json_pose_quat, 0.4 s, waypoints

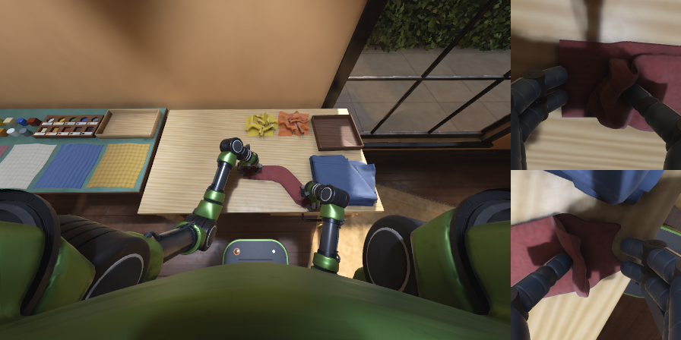R 353 -250 825, -2 -1 -100, -91 -42 2, 44, tips 0 -31 146, 12 30 147, -12 30 147. L 519 29 824, 4 1 -100, 0 -100 -1, 50, tips 0 34 146, 12 -33 147, -12 -33 147. Base. Head 0 62. Camera 97 -1 1625, 47 0 -88, 0 -100 0
{"right": {"position": [0.353, -0.250, 0.825], "rotation": [0.007, 0.843, -0.538, -0.005], "gripper": 0.044, "thumb": [0.000, -0.031, 0.146], "index": [0.012, 0.030, 0.147], "middle": [-0.012, 0.030, 0.147]}, "left": {"position": [0.519, 0.029, 0.824], "rotation": [0.007, -1.000, 0.003, -0.020], "gripper": 0.050, "thumb": [0.000, 0.034, 0.146], "index": [0.012, -0.033, 0.147], "middle": [-0.012, -0.033, 0.147]}, "base": [0.000, 0.000, 0.000], "head": [-0.002, 1.082]}

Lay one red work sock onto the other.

{"right": {"position": [0.350, -0.251, 0.824], "gripper": 0.056, "thumb": [0.000, -0.037, 0.146], "index": [0.012, 0.036, 0.147], "middle": [-0.012, 0.036, 0.147]}, "left": {"position": [0.518, 0.036, 0.824], "gripper": 0.065, "thumb": [0.000, 0.041, 0.146], "index": [0.012, -0.041, 0.147], "middle": [-0.012, -0.041, 0.147]}}
